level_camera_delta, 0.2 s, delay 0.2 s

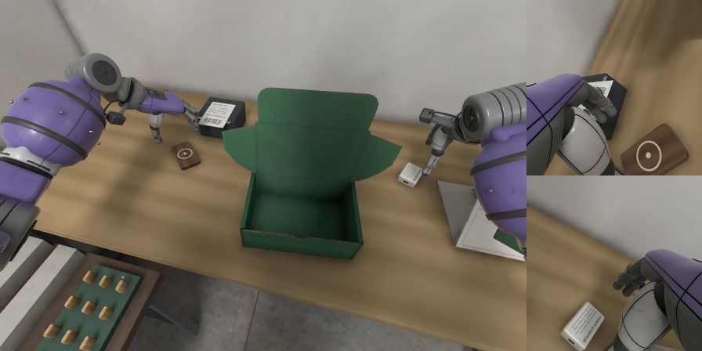R 387 397 402, 4 100 3, 49 -4 87, 88, tips 15 -5 124, 21 99 125, 4 98 125, -13 98 122. L -227 411 500, -7 98 16, -85 2 -52, 79, tips 15 1 125, 21 -94 125, 4 -94 125, -13 -94 122. Base. Camera 505, 0 76 65, 100 0 0

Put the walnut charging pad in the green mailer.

R509511525498525503499t500500500i500499500m500500500r500500500 L500500500500500500500t500499500i500501500m500500500r500500500
